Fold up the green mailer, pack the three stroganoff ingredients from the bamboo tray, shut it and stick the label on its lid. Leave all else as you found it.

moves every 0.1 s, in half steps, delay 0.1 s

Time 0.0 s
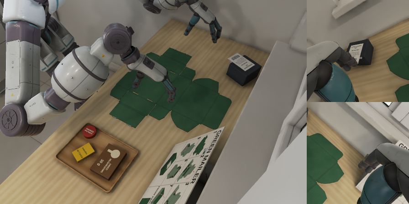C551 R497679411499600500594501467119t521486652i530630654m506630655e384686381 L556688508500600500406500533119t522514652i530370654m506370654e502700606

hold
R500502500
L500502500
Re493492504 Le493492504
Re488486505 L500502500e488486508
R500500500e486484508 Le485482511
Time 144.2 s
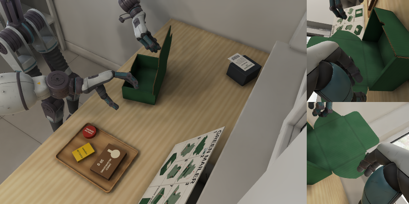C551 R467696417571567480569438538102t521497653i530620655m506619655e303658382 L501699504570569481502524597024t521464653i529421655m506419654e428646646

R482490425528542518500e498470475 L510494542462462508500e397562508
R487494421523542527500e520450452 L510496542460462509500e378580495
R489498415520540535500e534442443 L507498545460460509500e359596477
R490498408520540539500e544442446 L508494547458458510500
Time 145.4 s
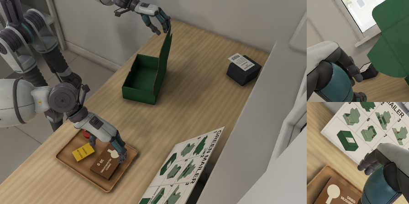C551 R456709364500599487589494454110t521493653i530623655m506623655e320642365 L510692524546584473420553528025t522465653i529420655m506419654e396672636

L540484476483508562500
L540486472486510563500
L542486471486512563500
R500500500 L541488469484512564500
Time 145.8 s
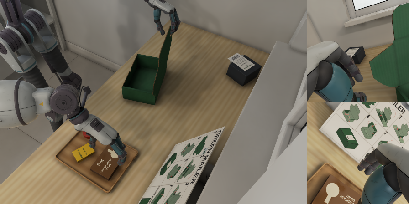C551 R456709364499599487589494454110t521493653i530623655m506623655e320642366 L517690518505592462405517528025t522464653i529420655m506419654e424658638

L542490471483512562500
L530492478489508544500
L515494489494504520500
hold
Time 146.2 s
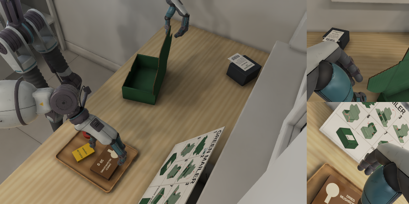C551 R457709364499599487589494454110t521493653i530623655m506623655e320642365 L523688513470584455407485534025t522464653i529420655m506419654e438654631

hold
L498500501
hold
hold
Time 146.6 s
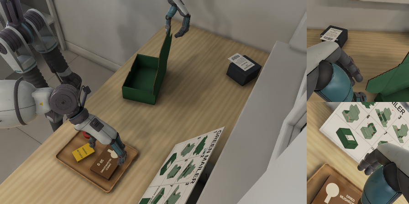C551 R456709364500599487589494454110t521493653i530623655m506623655e319642365 L522688513469583454407485534025t522464653i529420655m506419654e437654631

R497500499 L498500501
hold
R496498502
hold
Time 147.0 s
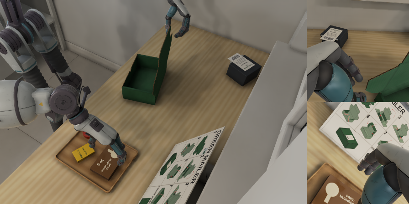C551 R456709364500599487589494454110t521493653i530623655m506623655e319641365 L522688513469583454407485534025t522464653i529420655m506419654e437654631

hold
R503538497502502504500t500501500i500499500m500498500
R503572497502502505500i500499500m500499500
R502580499t500507501i500496501m500498500
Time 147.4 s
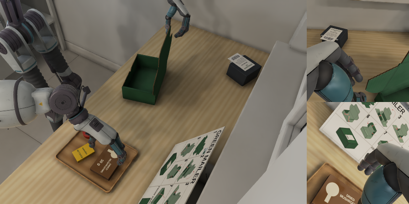C551 R456713364498599488588496453108t521494653i530622655m506622655e321645367 L522688513470583454407485534025t522464653i529420655m506419654e437654631

R504560498t500501500i500499500e510520513
R500544500t500503500i500497500m500495500
R500532500t500502499i500498499
R498518501i500497500
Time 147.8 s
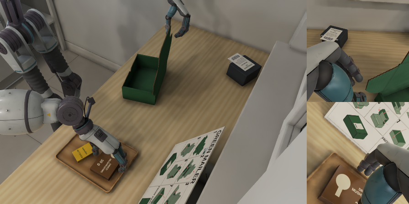C551 R456725363497599488588497453102t521497654i530619655m506619655e322648370 L522688513469583454407485534025t522464653i529420655m506419654e437654631

Rt500503500
R500500500t500511501i500492501m500495500
Rt500501500i500499500m500499500
Rt500498500
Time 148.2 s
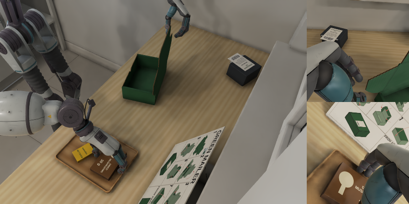C551 R456726364497599488588497453090t521504654i530614655m506615655e322649370 L522688513469583454407485534025t522464653i529420655m506419654e437654631

Rm500502500
hold
R500498500
hold
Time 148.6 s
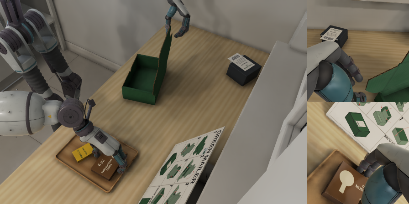C551 R456726364497599488588497453096t521500654i530616655m506616655e322648370 L522688513469583454407485534025t522464653i529420655m506419654e437654631

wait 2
Rm500498500
Rt500504500i500496500m500495500
Rt500507500i500493500m500492500
Rt500510500i500490500m500490500
Rt500510500i500490500m500490500
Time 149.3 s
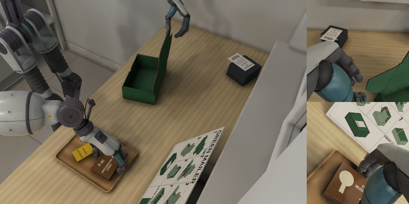C551 R456726364497599488588497453086t521505654i530611655m506610655e322648370 L522688513469583454407485534025t522464653i529420655m506419654e437654631

Rt500499500i500502500m500500499
Rt500503500i500501500m500500499
Rt500508500i500499500m500500499
Rt500510500i500495500m500497500
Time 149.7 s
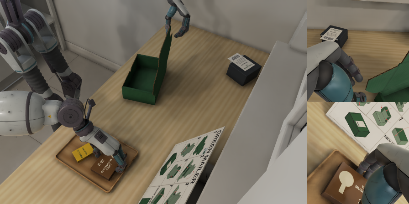C551 R456726364497599488588497453082t521506653i530609655m506608654e322648370 L522688513469583454407485534025t522464653i529420655m506419654e437654631

hold
Rt500510500i500493500m500494500
Ri500493500m500494500
Rm500494500
R500492500t500510500
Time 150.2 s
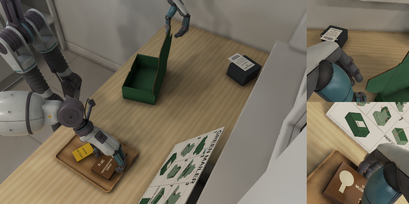C551 R456726364497599488588497453079t521508653i530607655m506607654e322648370 L522688513469583454407485534025t522464653i529420655m506419654e437654631

R497454499501500502500
R498412501502500504500
R499386507502498504500
R502388519501492502500
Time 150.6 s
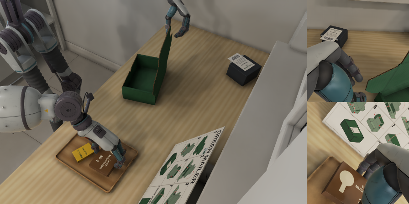C551 R456711364496599488589498454079t521508653i530607655m506607654e321643366 L522688513470583454407485534025t522464653i529420655m506419654e437654631

R509404546500478500500
R517426573501462502500e509466481
R523458597501450502500e519480487
R527480606498446501500e526494495
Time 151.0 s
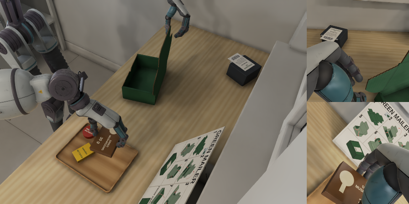C551 R459695377498599487597498476079t521508653i530607655m506607654e323636362 L522687513470583454407485534025t522464653i529420655m506419654e437654631

R528500612501444502500
R529500612501442502500
R530502613503440501500
R528504614502442499500
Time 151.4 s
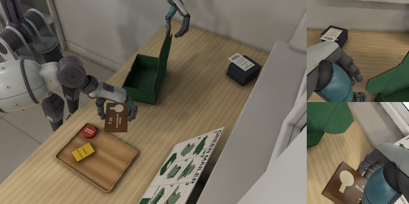C551 R465696400503599486599500517079t521508653i530607655m506607654e331638363 L522688513469583454407485534025t522464653i529420655m506419654e437654631

R530502613500442500500
R530502613500442500500
R530502613501442502500
R529504612501442502500
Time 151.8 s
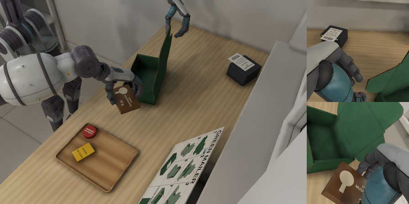C551 R471696424508599488583500555079t521508653i530607655m506607654e344641366 L522688513469583454407485534025t522464653i529420655m506419654e437654631

R529504612501442502500
R530502613503442501500
R530502613503442501500
R529504612501444502500
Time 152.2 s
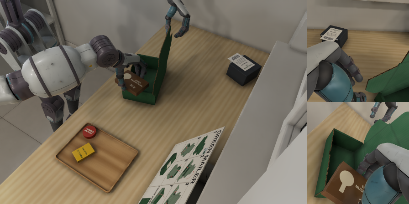C551 R477696447511599492554500584079t521508653i530607655m506607654e362644372 L522688513469583454407485534025t522464653i529420655m506419654e437654631

R535510609500450500500
R541518604500458500500e597512556
R549532596501474502500
R553540581500488500500
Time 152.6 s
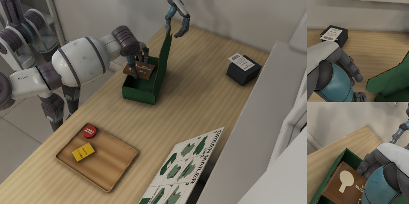C551 R485700469513599496526501596079t521508653i530607655m506607654e381648384 L522688513469583454407485534025t522464653i529420655m506419654e437654631

R535532550
hold
R501498497
hold
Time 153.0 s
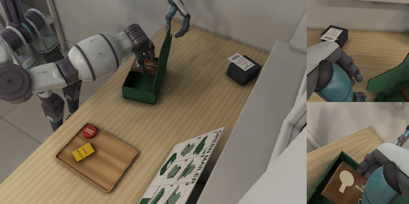C551 R490704475513599496525501597079t521508653i530607655m506607654e387650389 L522688513469583454407485534025t522464653i529420655m506419654e437654631

hold
hold
R502538499
R501576497
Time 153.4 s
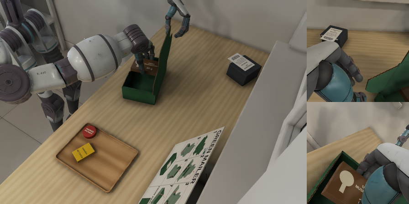C551 R490706475513599496525501597079t521508653i530607655m506607654e386651390 L522688513470583454407485534025t522464653i529420655m506419654e437654631

R497600499
R501592497
R500570500
R500544500
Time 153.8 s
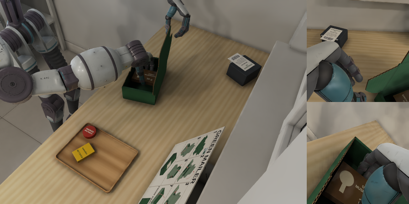C551 R490725475513599496525500597079t521508653i530607655m506607654e384657395 L522688513469583454407485534025t522464653i529420655m506419654e437654631

R500518500
R498508501500502500500
hold
hold
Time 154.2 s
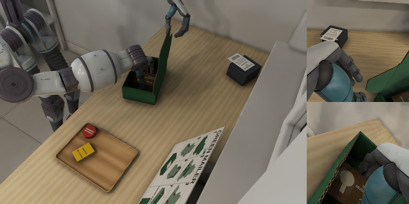C551 R490727475513599496526500597079t521508653i530607655m506606654e383658395 L522688513469583454407485534025t522464653i529420655m506419654e437654631

R500500500500500500500
hold
hold
hold
R500500500
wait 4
Rt500505500i500498500m500498500
Rt500499500i500501500m500500501
